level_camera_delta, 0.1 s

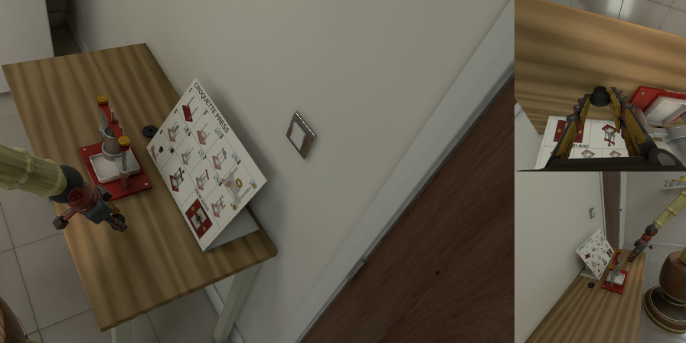R -163 1094 688, 31 90 30, -70 0 72, 40. Base. Camera 1944, 16 75 64, 98 -20 0

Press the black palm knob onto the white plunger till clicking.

R494453519500496501490 B500500500
